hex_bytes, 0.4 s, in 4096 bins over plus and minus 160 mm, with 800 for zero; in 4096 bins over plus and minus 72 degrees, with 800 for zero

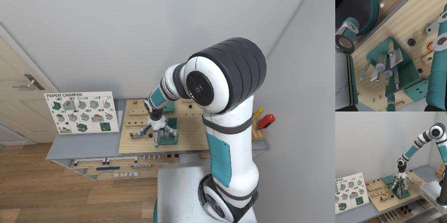R -57 721 391, 0 100 0, 2 0 100, 158, tips 0 -91 146, 110 -36 132, 53 73 147, -53 73 147, -113 -37 129. Base. Camera 905, 0 81 59, 100 0 0

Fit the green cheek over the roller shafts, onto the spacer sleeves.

7DE96773A8027FD6FE000800800800800800800800800800800800800800800800800800800
